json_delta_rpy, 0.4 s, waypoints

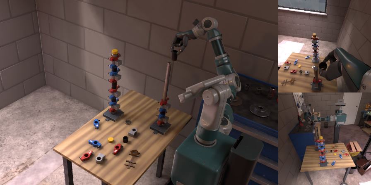R 469 -507 524, 9 49 -87, 99 -17 1, 14, tips 16 27 124, 16 66 125, 6 45 62, -10 43 56, -22 42 51. Base. Camera -185 825 1248, 45 -69 -57, -81 -58 6

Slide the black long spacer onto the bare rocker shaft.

{"arm": {"position": {"x": 5.6, "y": 21.4, "z": -2.1}, "rotation": {"roll": -0.3, "pitch": -0.3, "yaw": 0.0}, "grip": 0.00, "thumb": {"thumb_x": 1.0, "thumb_y": 19.0, "thumb_z": -6.0}, "index": {"index_x": 2.5, "index_y": -19.5, "index_z": -6.3}, "middle": {"middle_x": 0.0, "middle_y": 0.0, "middle_z": -0.1}, "ring": {"ring_x": -0.1, "ring_y": 0.2, "ring_z": -0.1}, "little": {"little_x": 0.4, "little_y": 0.0, "little_z": -0.1}}, "base": {"forward": 0.0, "left": 0.1, "turn_left": 0.0}}
